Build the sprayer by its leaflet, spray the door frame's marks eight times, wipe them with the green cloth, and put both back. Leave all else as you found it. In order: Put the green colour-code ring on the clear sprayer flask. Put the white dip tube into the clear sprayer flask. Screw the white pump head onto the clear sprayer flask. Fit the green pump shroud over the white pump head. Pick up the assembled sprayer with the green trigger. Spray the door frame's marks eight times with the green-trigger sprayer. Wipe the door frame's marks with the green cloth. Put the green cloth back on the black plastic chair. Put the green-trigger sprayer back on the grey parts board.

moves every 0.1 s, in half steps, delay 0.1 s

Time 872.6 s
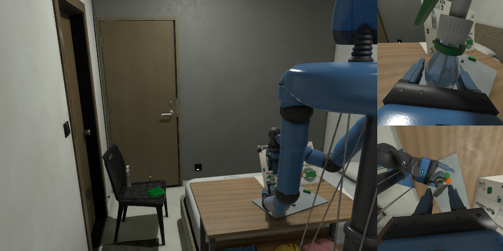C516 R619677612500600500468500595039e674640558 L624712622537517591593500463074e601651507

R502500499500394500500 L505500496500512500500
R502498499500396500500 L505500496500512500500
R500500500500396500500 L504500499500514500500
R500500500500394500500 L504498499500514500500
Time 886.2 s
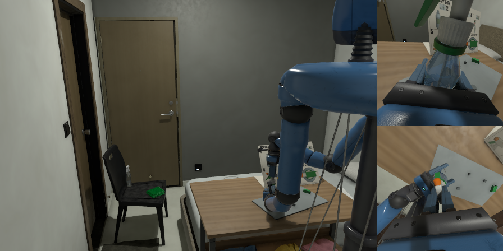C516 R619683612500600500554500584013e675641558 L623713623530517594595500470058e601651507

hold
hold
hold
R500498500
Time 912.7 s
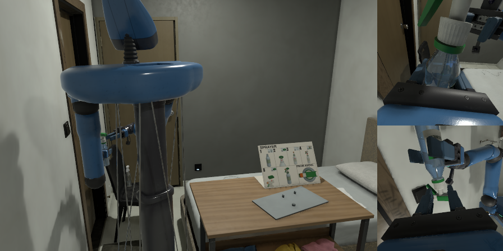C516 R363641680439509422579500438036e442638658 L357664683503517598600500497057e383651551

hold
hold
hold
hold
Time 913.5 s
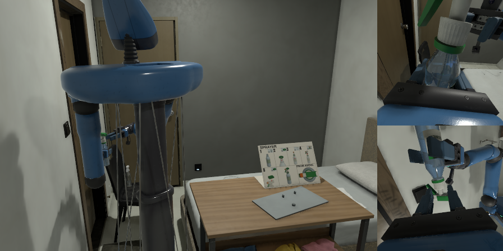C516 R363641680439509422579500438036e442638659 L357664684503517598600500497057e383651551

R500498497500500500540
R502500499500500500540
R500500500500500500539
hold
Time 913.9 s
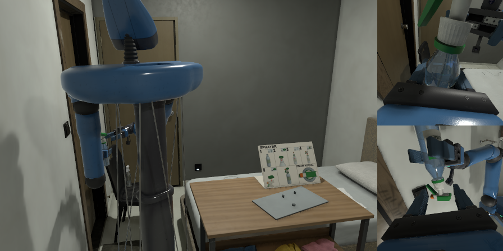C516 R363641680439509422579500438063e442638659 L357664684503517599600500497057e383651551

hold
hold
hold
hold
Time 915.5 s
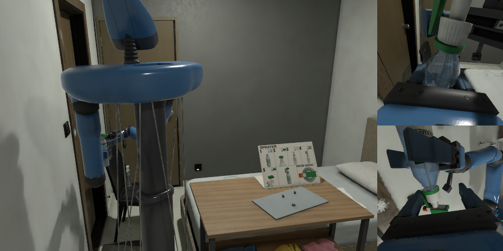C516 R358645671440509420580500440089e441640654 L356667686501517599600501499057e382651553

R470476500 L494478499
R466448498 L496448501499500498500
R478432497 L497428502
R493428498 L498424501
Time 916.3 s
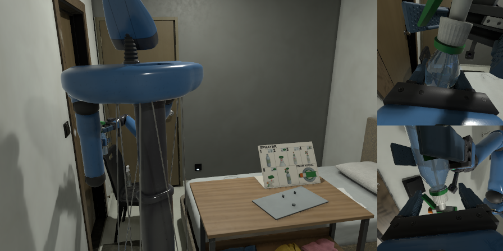C516 R351624671440509420580500440088e436636657 L355646686501518598600500499057e382651555

R536498501500500503500 L500496500
R537500500
R516498498
R487498500 L497500500
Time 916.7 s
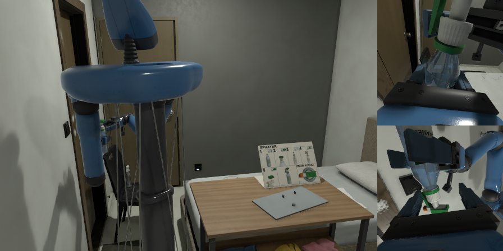C516 R358621671440509420580501440089e439638656 L355643686501517599600502499057e381651555

R470472500502498503500 L492472503500500500500
R462436499503498508500 L486434505502500506500
R469412498503498510500 L485410506503500510500
R486408501503500510500 L488406507503500510500
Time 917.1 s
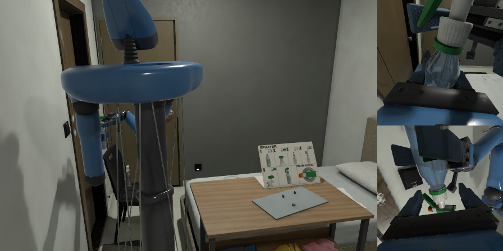C516 R351612671440507420580505440088e435635659 L354634686500516599600505499057e381651557

R510436500503500508500 L492432503503500508500
R530474500 L498470501
R537498500
R536502498
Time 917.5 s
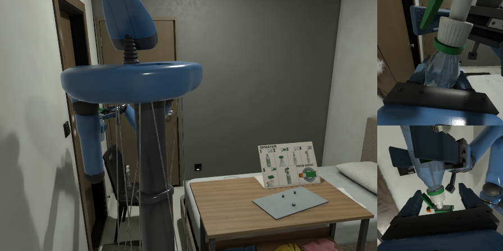C516 R352601671440506420580509441089e433632662 L352622687499514599600510499057e378650563

R514500499
R486498501 L497500500
R467470499501500504500 L491474502500500500500
R462434499503500508500 L486434505501500504500
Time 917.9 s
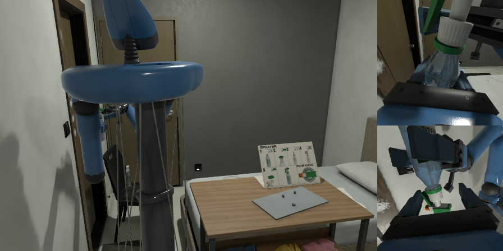C516 R354600672440506421580510440089e434633662 L352621687499514599599510500057e379650562

R470412500504500509500 L486410508502500509500
R486408501503500510500 L486406508503500510500
R508438501 L492432503503500508500
R527478500502500503500 L500472500
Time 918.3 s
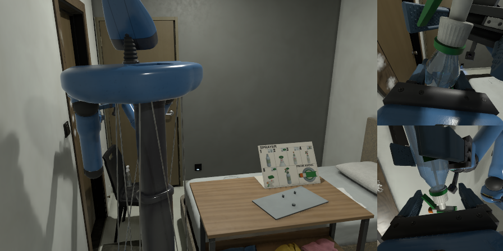C516 R349582672439504421579517441088e427626667 L349603688498512599599516500057e374648573

R536500498501500502500 L502494499
R536504498
R514502499
R487498500
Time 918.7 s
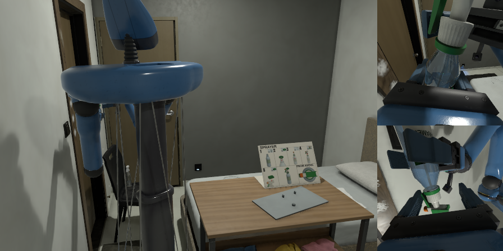C516 R355582672439504421578517440089e430627667 L349601688498511599598519500057e373648575

R470496500 L496502501
R466496498
R476498498
hold
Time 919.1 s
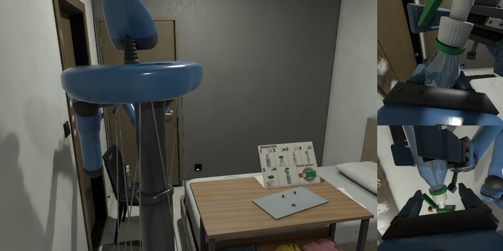C516 R350581672439504421579517441088e427625668 L349602688498511599599517500057e373648574

hold
hold
R500500497
R499500498
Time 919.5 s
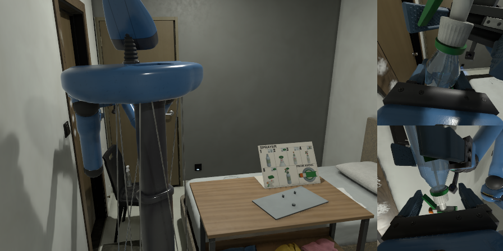C516 R349581672439504421579517441088e426624668 L349602689498511599599517500057e373648575

hold
R499500498
hold
hold
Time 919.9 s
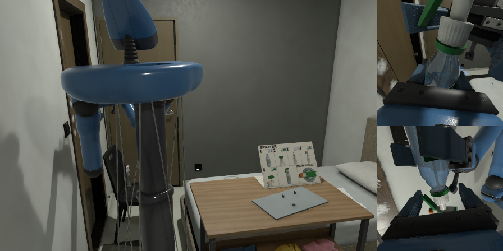C516 R348581672439504421579517441088e426625668 L349602688498511599599517500057e373648575

R497460500501500504500 L498458501504500505500
R494420499502500509500 L492420503504500509500
R496408498503500510500 L488406504503502510500
R503418500504500509500 L488414504504502509500
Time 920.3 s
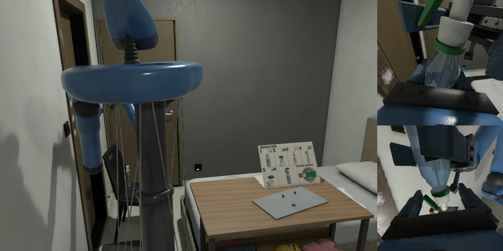C516 R348570671439502421578521441088e424621671 L348591689498509600598521500057e371646580

R517452500 L492446503502500506500
R532490499500500503500 L500480500
R539506499
R533506498 L500500497
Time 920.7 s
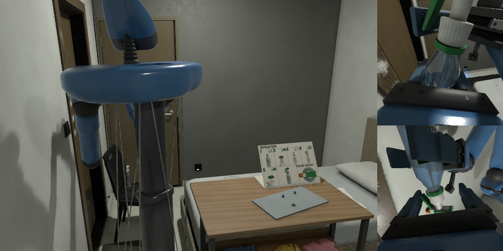C516 R350562672439501421577524441089e423617674 L347581690498508600597525500057e366642589

R509500498
R480488500501498502500 L493494500500500497500
R463452500504498505500 L485460503501500502500
R457416499503500508500 L480420507502500506500
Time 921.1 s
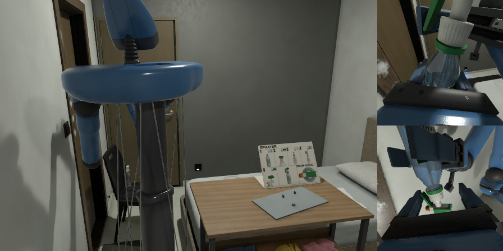C516 R351560672439501421577526441089e423617674 L347579689498506600597526500057e366642589

R470402500503500510500 L480400510502500509500
R487408502504500512500 L483404507503500510500
R512448503 L494440502
R532490499 L502478499
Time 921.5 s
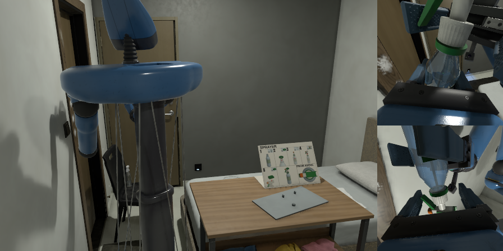C516 R345542672440499420575533442088e415603680 L342562691498505600595532501057e358632603

R539508499
R532508499
R506502498
R480488500 L493496500500498497500
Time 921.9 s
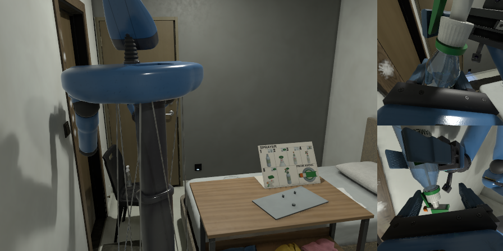C516 R352541672439498421574533442089e418605681 L343559691498504600594534501057e358630605

R464452499502500503500 L488460504501500502500
R460416500503500508500 L483420507502500506500
R470404500504498509500 L483404507502500509500
R488412501504500509500 L485408506502500509500
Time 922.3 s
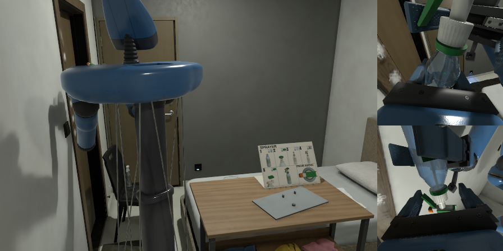C516 R345531673439497421573536443088e413596683 L341550692497502600593536502057e354625610

R511450502 L494442502502500506500
R530492500 L502478499
R537512500498500501500
R530512500
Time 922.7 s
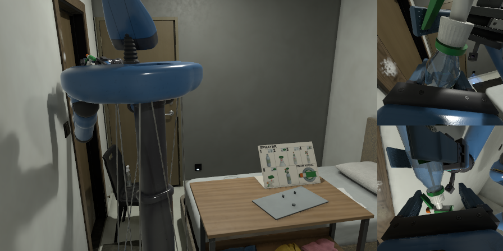C516 R346520673439497421572540443089e411587685 L339537692497501600591541502057e349614617

R504502499
R482488499 L494498499
R470464497 L493478498
R471444494 L494454499
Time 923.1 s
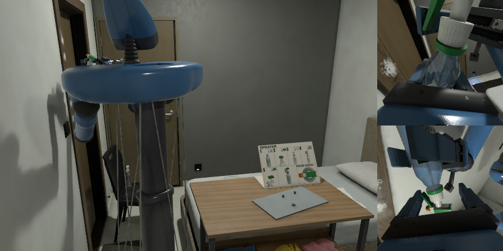C516 R347519674439496421572540443089e412588685 L339537692497500600592540502057e349615617

R482438493 L500442500
R498446497 L504446499
R517472500 L506466501
R533500501
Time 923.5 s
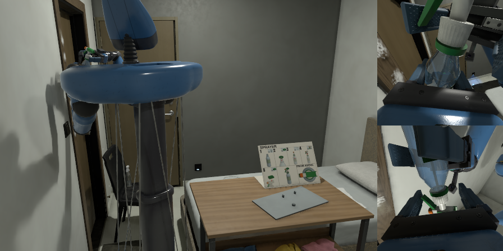C516 R343508673440496420572540444088e408576686 L338526692497501600592540502057e346605623

R537514503
R530512503
R504500499
R480492497
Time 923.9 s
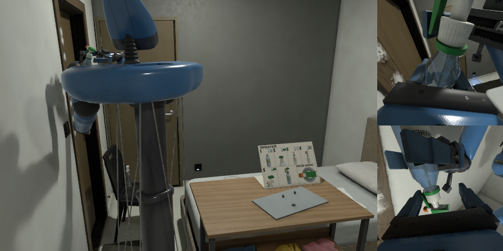C516 R349509674439496421572540443089e411579688 L340525693497501600591541502057e346603624

R471488494
R470488493
R482492493
hold
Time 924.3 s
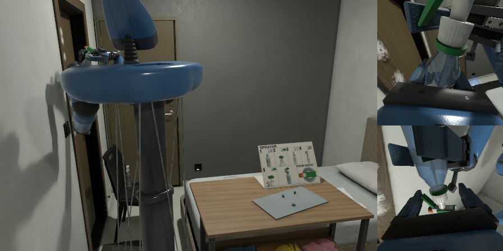C516 R343506673440496420572540443088e409575687 L338525692497501600592540502057e346604623

hold
R503500500
hold
hold
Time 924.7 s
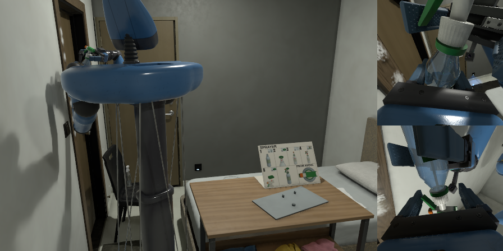C516 R343506673440496420572540443088e408575686 L339525693497501600592540502057e346603623

L499498496
hold
L500498497
hold
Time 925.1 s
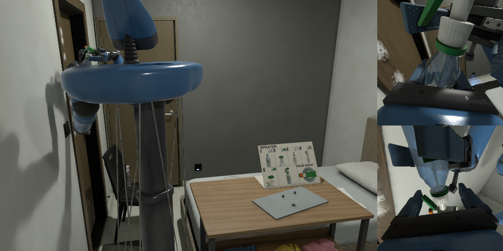C516 R343506673440496420572540443088e408575686 L339525692497501600592540502057e346603623

hold
R519500523
R537502547 L500498497
R549508566
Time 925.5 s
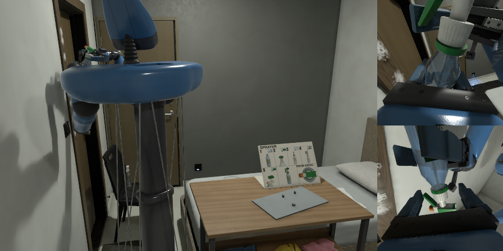C516 R346507677439496421572540443088e409575687 L339525692497501600592540502057e346603623

R550520578499502498500 L504504499
R535552581496518491500 L512532493499502498500
R517586577491536482500 L520566483498504497500
R507606574489542478500 L524592475498506494500
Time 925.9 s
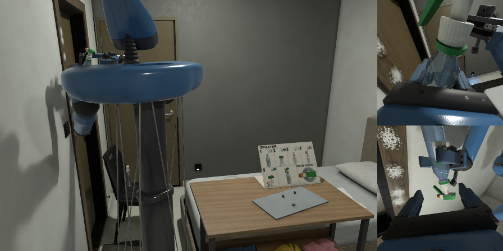C516 R354515694432497427568535436088e419577694 L340530691498502600592539501057e346606622

R509614573489542478500 L526604471498508494500
R517616570489542478500 L527610470496508495500
R524618569489540478500 L530612470495508494500
R533616568489538478500 L531610472497508492500
